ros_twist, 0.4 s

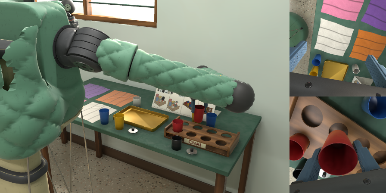R 705 -471 930, 0 1 -100, 64 -76 -1, 59. L 678 359 1224, 0 0 -100, 100 -7 0, 110. Base. Camera -739 -871 1626, 82 42 -39, 45 -89 1

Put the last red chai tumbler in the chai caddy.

right_twist: {linear: {x: 0.000, y: -0.003, z: -0.065}, angular: {x: 0.00, y: 0.00, z: 0.00}}
right_gripper: {position: 0.054}
left_twist: {linear: {x: 0.002, y: 0.000, z: -0.001}, angular: {x: 0.00, y: 0.00, z: 0.00}}
left_gripper: {position: 0.110}
cmd_vel: {linear: {x: 0.000, y: 0.000}, angular: {z: -0.002}}
